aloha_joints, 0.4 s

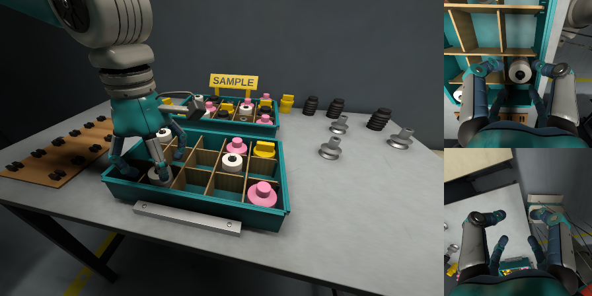R joints 69 84 -67 118 95 -83 -87, 390 -358 199, 0 0 -100, -72 70 0, 56, tips 0 -34 123, 34 0 124, 0 34 123, -35 0 124. L joints 62 69 -81 138 -110 76 -34, 291 253 85, 1 0 -100, -47 -88 0, 64, tips 0 39 123, 38 0 123, 0 -38 123, -39 0 123. Torso joints 524. Base. Head 29 37. Camera 153 42 283, 70 38 -60, 48 -88 0
[1.089, 1.213, -1.422, 2.407, -1.923, 1.321, -0.598, 0.51, 0.000, 0.039, 0.123, 0.038, 0.000, 0.123, 0.000, -0.038, 0.123, -0.039, 0.000, 0.123, 1.201, 1.470, -1.175, 2.064, 1.661, -1.455, -1.510, 0.44, 0.000, -0.034, 0.123, 0.034, 0.000, 0.124, 0.000, 0.034, 0.123, -0.035, 0.000, 0.124, 0.524, 0.000, 0.000, 0.000, 0.500, 0.641]

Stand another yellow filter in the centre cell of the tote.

[1.163, 1.371, -1.372, 2.180, -1.692, 1.275, -0.718, 0.63, 0.000, 0.047, 0.123, 0.046, 0.000, 0.123, 0.000, -0.047, 0.123, -0.048, 0.000, 0.123, 1.204, 1.471, -1.173, 2.064, 1.665, -1.458, -1.510, 0.45, 0.000, -0.035, 0.123, 0.035, 0.000, 0.124, 0.000, 0.035, 0.123, -0.035, 0.000, 0.124, 0.523, 0.000, 0.000, 0.000, 0.499, 0.641]
